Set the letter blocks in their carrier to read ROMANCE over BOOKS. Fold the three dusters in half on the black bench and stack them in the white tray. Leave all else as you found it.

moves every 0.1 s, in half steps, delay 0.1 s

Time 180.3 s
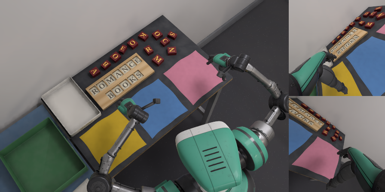C563 R577833450500600500444500583096t515488623i521606624m504606625r487607622l472604602e654838408 L473834396500600500556500417096t515512623i521394624m504394625r487393622l472396602e444818309

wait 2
Li501500500r500511501l500502501
Li502500500m501500500r500542494l502524507
Li502500500m502500500r502564467l506554496
Lr503552448l507562468
Lr502524456l504538454
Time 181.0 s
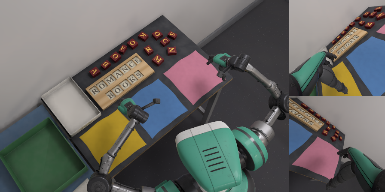C563 R577833450500600500444500583096t515488623i521606624m504606625r487607622l472604602e654838408 L473834396500600500556500417096t515512623i523395624m505394625r488436614l474422609e444818309

Li501500500l501512465
Lr500500495l500500484
Lr500499495l501500494
B501499500
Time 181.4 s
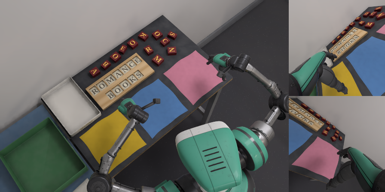C563 R577833450500600500444500583096t515488623i521606624m504606625r487607622l472604602e654838408 L473834396500600500556500417096t515512623i524395624m506394625r490460570l478461563e444818309

B505496499
Lr500500499 B510492497
B515488496
B520484496
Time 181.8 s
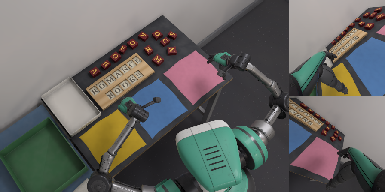C563 R578832452500600501444499583096t515488623i521606624m504606625r487607622l472604602e654838410 L473833398500600500556500417096t515512623i524395624m506394625r490460566l479461560e444818313

L500500502 B524481495
R500500502 B528478493
B531476492
B534473492
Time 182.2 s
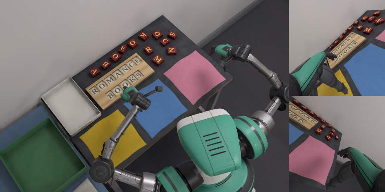C563 R582833466500600501446500584096t515488623i521606624m504606625r487607622l472604602e657838422 L476834413500600500554500416096t515512623i524395624m506394625r490460566l479461560e445818328

B536472492
B537471492
B537470491
B537470491
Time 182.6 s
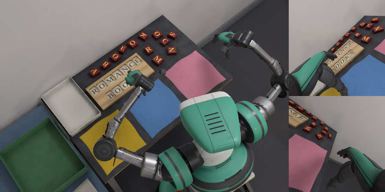C563 R588833485500600500448500585096t515488623i521606624m504606625r487607622l472604602e662838439 L481834435500600500552500415096t515512623i524395624m506394625r490460566l479461560e448818350

B536471492
B535473492
B533474492
B529477493
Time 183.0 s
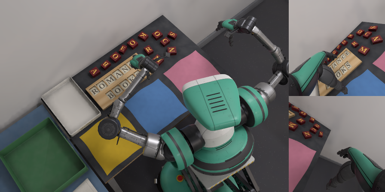C563 R594833505500600500450500587096t515488623i521606624m504606625r487607622l472604602e667838457 L486834458500600500550500413096t515512623i524395624m506394625r490460566l479461560e451818373

B526480494
B522483495
B517486496
B512490497
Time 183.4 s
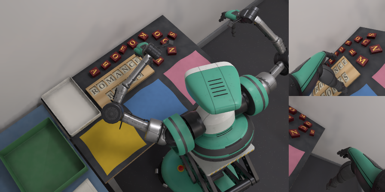C563 R599833519500600500452500588096t515488623i521606624m504606625r487607622l472604602e671838470 L490834474500600500548500412096t515512623i524395624m506394625r490460566l479461560e453818390

B508494498
hold
hold
hold
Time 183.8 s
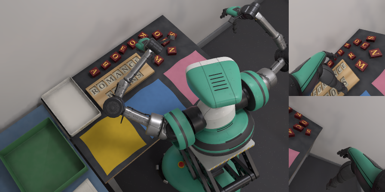C563 R601833524500600500452500588096t515488623i521606624m504606625r487607622l472604602e673838474 L492834480500600500548500412096t515512623i524395624m506394625r490460566l479461560e454818396

hold
hold
L486504501498498502500t500496501i500507501m500504500
L470510502498496502500t500491501i500513501m500510500
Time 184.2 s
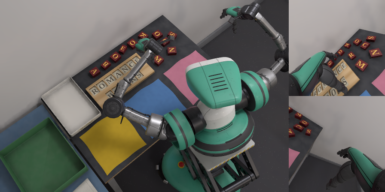C563 R601833523500600500452500588096t515488623i521606624m504606625r487607622l472604602e673838474 L492834479500600500548500412096t515512623i524395624m506394625r490460566l479461560e454818396

L454516505498492502500t500489501i500514501m500512500
L440520508496490504500t500487500i500512500m500512500
L432524509496490506500t500488500i500511500m500512500
L430526509496490506500t500488500i500504500m500512500
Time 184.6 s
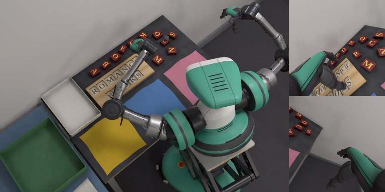C563 R601833523500600500452500588096t515488623i521606624m504606625r487607622l472604602e673838474 L482837480498600498552499415077t515500624i524410626m506406625r490460566l479461560e453820394

L430526507496488506500t500493500i500504500m500505500
L430526507494488506500t500499500i500501500m501500500
L428526509494488506500t500492500i499506500m500503500r500500499l500499499e497504492
L428524509496488506500t500499500i500501500m500502500r501500500l500499500
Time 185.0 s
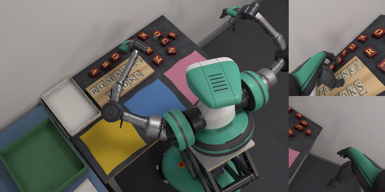C563 R601833523500600500452500588096t515488623i521606624m504606625r487607622l472604602e673838474 L467843482494600494559498419059t515490624i524417626m506415625r490460566l479461560e452823392

L430524507497488508500t500493500i500503500m500504500r500500499l500500499
L430526507497488508500t500502500i500498500m500501500r500500501l500500501
L428526509496490506500i500499500
L430526509496490506500m500499500
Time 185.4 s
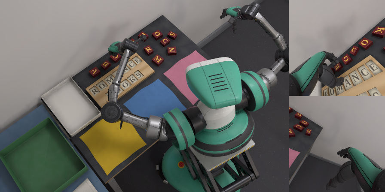C563 R601833523500600500452500588096t515488623i521606624m504606625r487607622l472604602e673838473 L451848484490599489566499425051t515485624i524419626m506418625r490460566l479461559e452824391

L432530509496490506500
L438536508496490506500t500501500r500500499
L454544505e498508500
L470546504500498502500
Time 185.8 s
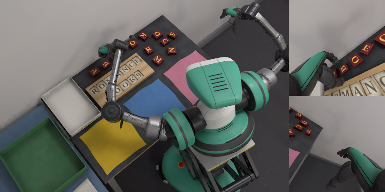C563 R601833523500600500452500588096t515488623i521606624m504606625r487607622l472604602e673838474 L436855486487598485572499430055t515488624i524418626m506418625r490460567l478461560e452826393

L480540501
L488528501
L496516498
hold
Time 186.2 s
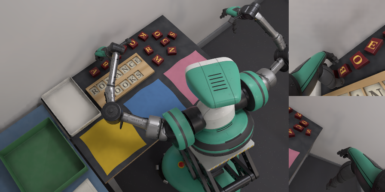C563 R601833523500600500452500588096t515488623i521606624m504606625r487607622l472604602e672839474 L431864486486598485572499431055t515488624i524418626m506418625r490460566l478461560e452829392

hold
hold
L500500500
L500504500
L500508500
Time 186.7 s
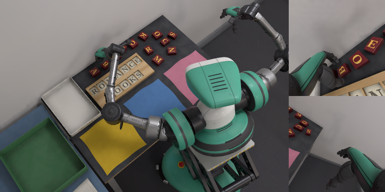C563 R601833523500600500452500588096t515488623i521606624m504606625r487607622l472604602e672839474 L431865486486598485572500431055t515488624i524418626m506418625r490460566l478461560e451829392

L500510498
L502510498
L502512500
L500512500
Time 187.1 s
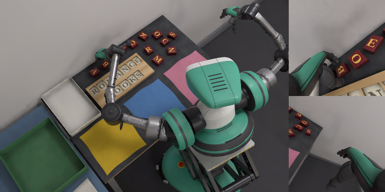C563 R601833523500600500452500588096t515488623i521606624m504606625r487607622l472604602e672839474 L431867486486598485572500431055t515488624i524418626m506418625r490460566l478461560e451830392

L500512500
L500510500
L502510500
L502510500
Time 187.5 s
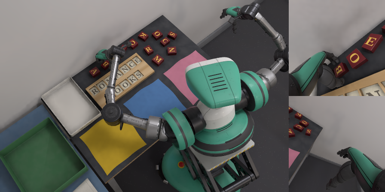C563 R601833523500600500452500588096t515488623i521606624m504606625r487607622l472604602e672839474 L431870486486598485572500431055t515488624i524418626m506418625r490460566l478461560e451831392

L500510500
L500510498
L500508498
L500504500
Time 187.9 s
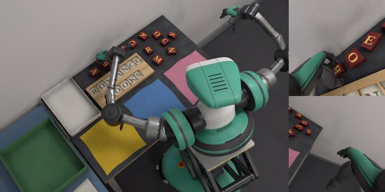C563 R601833523500600500452500588096t515488623i521606624m504606625r487607622l472604602e672839474 L432872486486598485572500431055t515488624i524418626m506418625r490460566l478461560e451832391

L500502500
hold
hold
Lt500499500i500501500m500501500
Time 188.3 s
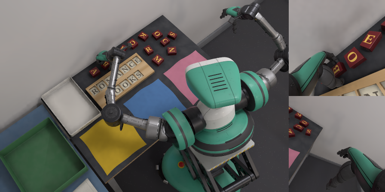C563 R601833523500600500452500588096t515488623i521606624m504606625r487607622l472604602e672839474 L431873486486598485572500431055t515488624i524418626m506418625r490460566l478461560e451832391

Lt500493500i500507500m500507500
Lt500488500i500512500m500512500
Lt500488500i500512500m500512500
Lt500489500i500511500m500512500
Lt500495500i500506500m500505500
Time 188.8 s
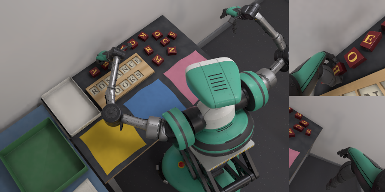C563 R601833523500600500452500588096t515488623i521606624m504606625r487607622l472604602e672839474 L431873486486598485572500431033t515477625i524430626m506429625r490460566l478461560e451832391

Lt500500499i500502499m500501499
Lt501492498i499504498m500503498r500500499l501500498
Lt501485496i499506498m500506497r500500497
Lt501482496i499508498m500507498l501500497
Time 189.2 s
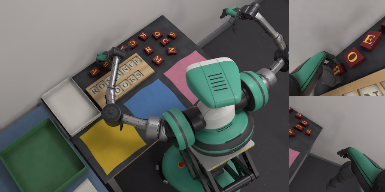C563 R601833523500600500452500588096t515488623i521606624m504606625r487607622l472604602e672839474 L431873486486598485572500431030t515477624i524432625m506431625r490460565l479461559e451832391

Li499509498m500508498r500500497
Lr500500497l501500497
Lr500500497
Lr500500497l500500498
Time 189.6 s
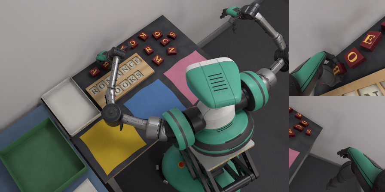C563 R601833523500600500452500588096t515488623i521606624m504606625r487607622l472604602e672839474 L431873486486598485572500431029t515476624i524432625m507432625r490460562l479461556e451832391

Lt502483496m499508497r500500497l500500498
hold
Lr500499498l500499498
hold
hold
